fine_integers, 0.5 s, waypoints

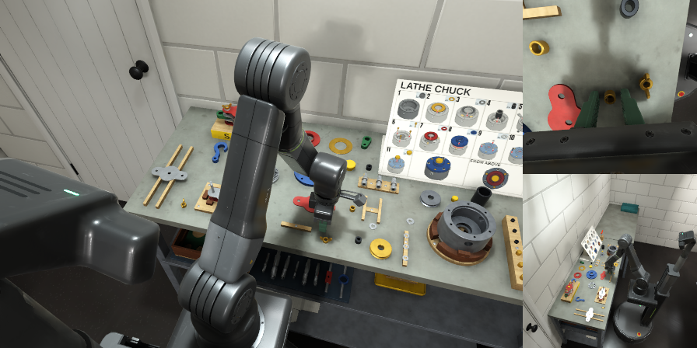R 414 -164 16, -1 0 -100, -100 1 1, 30. Base. Camera -203 -214 921, 63 23 -75, 28 -96 -7
41380,-16439,1634,22039,-22334,-54,2984,0,0,0

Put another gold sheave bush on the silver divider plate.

41344,-16444,1594,22051,-22346,-6,784,-19,-8,0
